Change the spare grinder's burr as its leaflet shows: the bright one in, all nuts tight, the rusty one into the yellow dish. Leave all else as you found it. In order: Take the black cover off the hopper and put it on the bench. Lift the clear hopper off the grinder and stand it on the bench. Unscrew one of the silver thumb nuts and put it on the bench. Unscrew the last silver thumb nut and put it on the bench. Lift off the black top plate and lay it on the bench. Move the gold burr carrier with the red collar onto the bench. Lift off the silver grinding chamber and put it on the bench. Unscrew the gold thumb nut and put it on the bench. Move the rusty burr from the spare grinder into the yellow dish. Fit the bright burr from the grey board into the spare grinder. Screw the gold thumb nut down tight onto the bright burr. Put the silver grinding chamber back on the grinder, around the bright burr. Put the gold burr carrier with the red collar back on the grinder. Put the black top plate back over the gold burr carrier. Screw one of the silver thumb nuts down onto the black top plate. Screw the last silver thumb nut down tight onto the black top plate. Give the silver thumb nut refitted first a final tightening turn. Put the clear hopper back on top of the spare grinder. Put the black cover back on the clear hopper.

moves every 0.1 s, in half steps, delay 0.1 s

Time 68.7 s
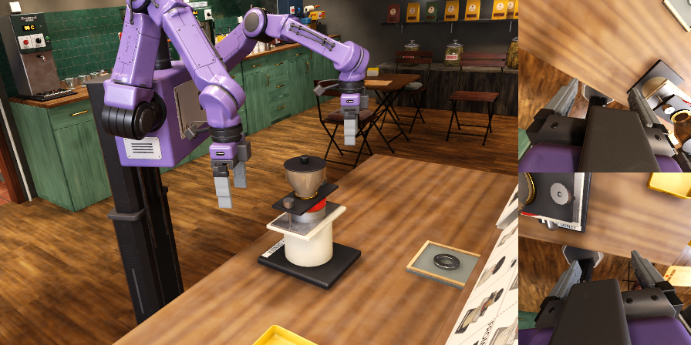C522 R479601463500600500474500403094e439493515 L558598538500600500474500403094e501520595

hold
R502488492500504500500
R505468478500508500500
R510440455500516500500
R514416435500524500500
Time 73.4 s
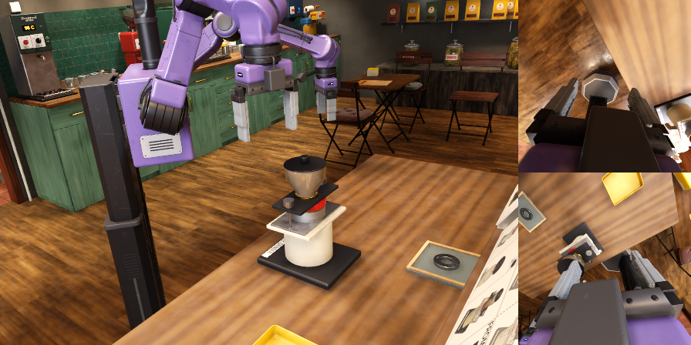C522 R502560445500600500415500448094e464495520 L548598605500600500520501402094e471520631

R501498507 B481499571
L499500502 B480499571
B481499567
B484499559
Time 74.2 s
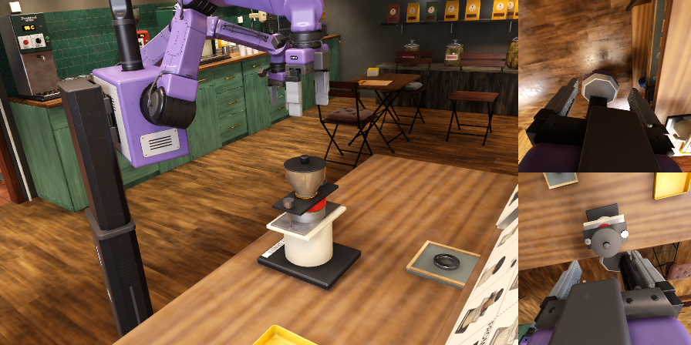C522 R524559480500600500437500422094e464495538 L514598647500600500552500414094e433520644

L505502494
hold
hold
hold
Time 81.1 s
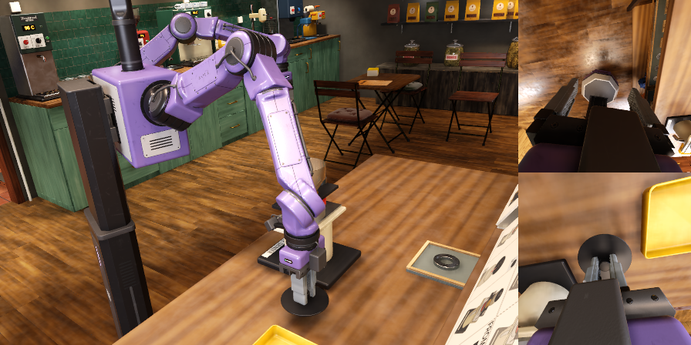C522 R513648430500600501438500422020e494529481 L514598646500600500552500415094e433520644

R502528501
R500514500
hold
hold
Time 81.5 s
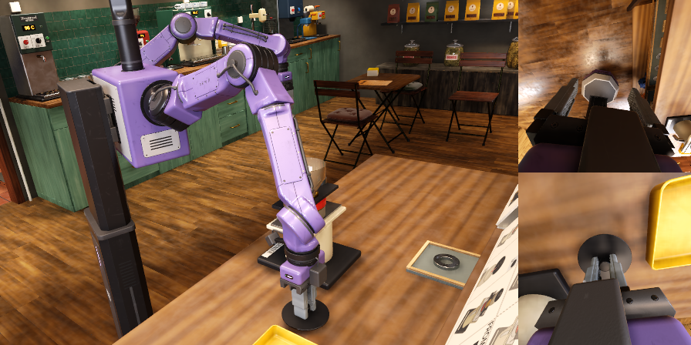C522 R513655430500600500438500422020e494534478 L514598646500600500552500415094e433520644

hold
R499500502500500500524
hold
hold
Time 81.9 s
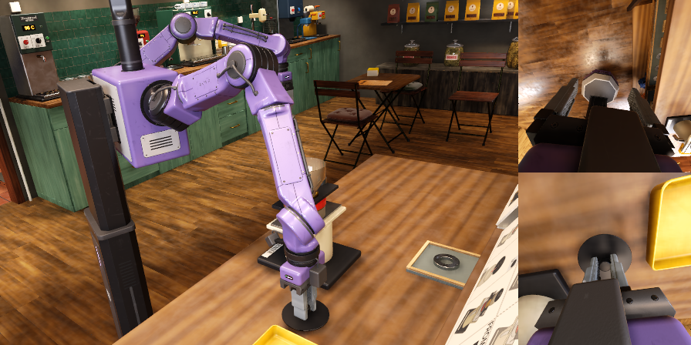C522 R513655430500600500438500422038e494534478 L514598646500600500552500415094e433520644

hold
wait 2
R500480500
R499456502500500500497
R502422510
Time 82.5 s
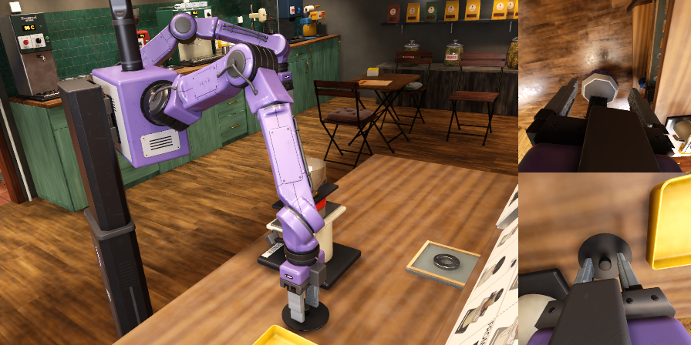C522 R513654430500600500438500422042e494534478 L514598646500600500552500415094e433520644

R501396521
R501378537
R499372549500500500494
R498370555
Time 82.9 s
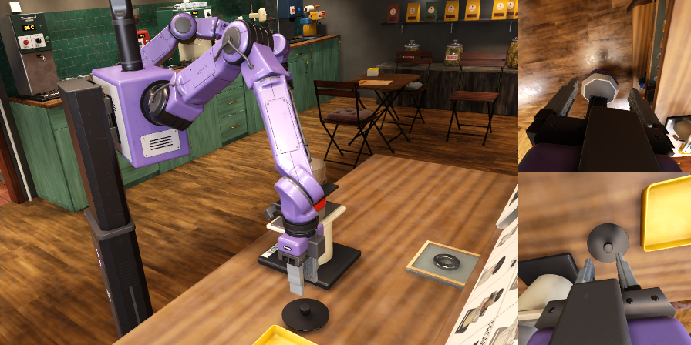C522 R513638433500600500438500422035e492523485 L514598646500600500552500415094e433520644

R498370560502500501497e472420596
R500370561
R501370564502500501496
R501372568
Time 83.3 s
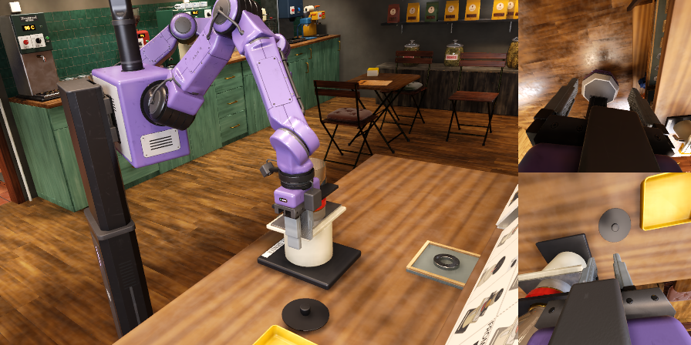C522 R513617443501600500438500422028e488509500 L514598646500600500552500415094e433520644

R500376572501500503497
R500382581
R500394590
R498418598502500501500
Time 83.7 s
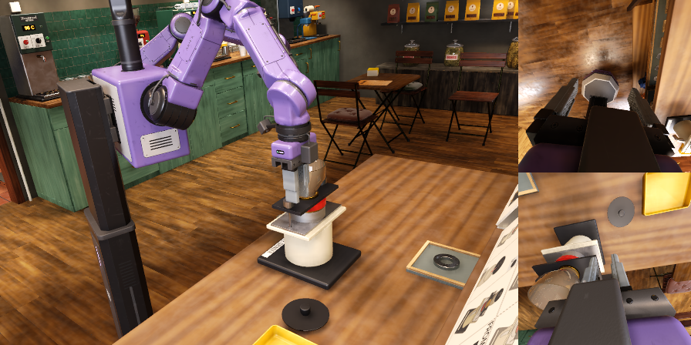C522 R513597454500600500438500422025e480500516 L514598646500600500552500415094e433520644

R500446599e453484590
R500470586
R500488565
R500496538
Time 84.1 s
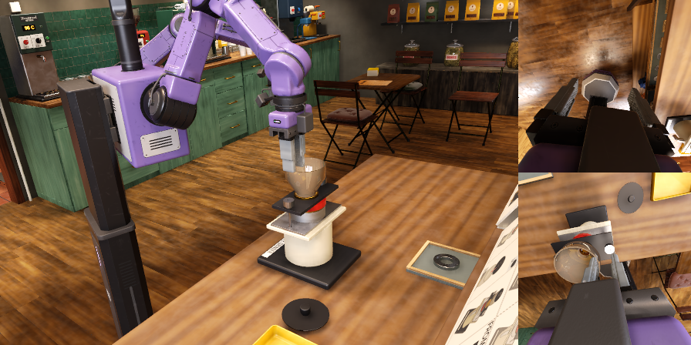C522 R513588469501600500438500422025e471496531 L514598647500600500552500415094e433520644

hold
R501500507
hold
hold
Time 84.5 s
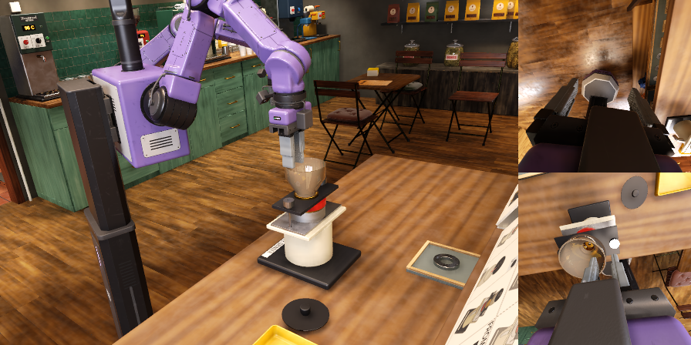C522 R513588473500600500438500422025e470496534 L514598646500600500552500415094e433520644

hold
R500500500
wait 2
R500510500
R500518500
R499530502
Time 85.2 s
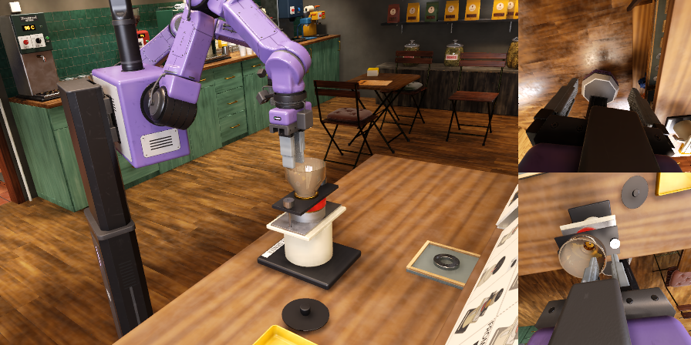C522 R513588473500600500438500422025e470496534 L514598646500600500552500415094e433520644

R500536500
R500536500
R500532500
R500520500
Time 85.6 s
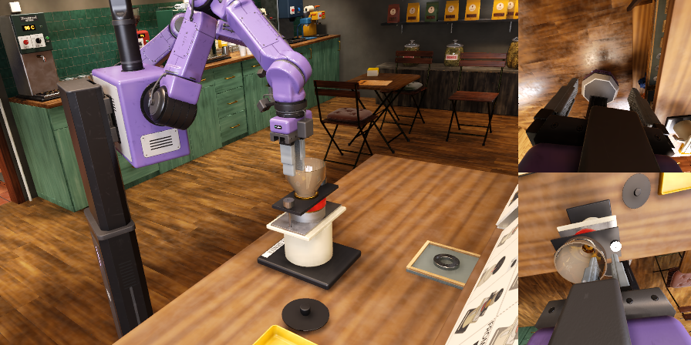C522 R513593473500600500438500422025e472497533 L514598646500600500552500415094e433520644

hold
hold
hold
R500500500500500500475
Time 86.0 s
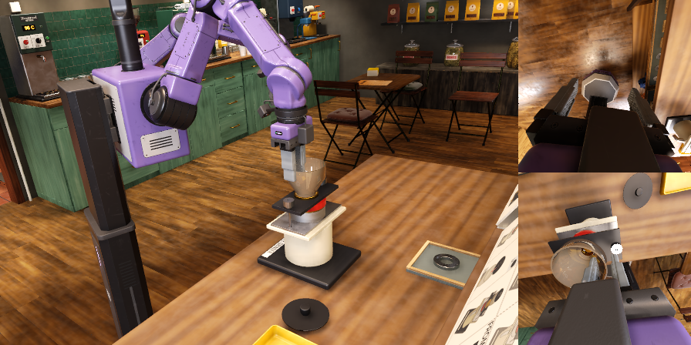C522 R513596473500600500438500422025e473497532 L514598646500600500552500415094e433520644

hold
hold
hold
R499496502
R499482502
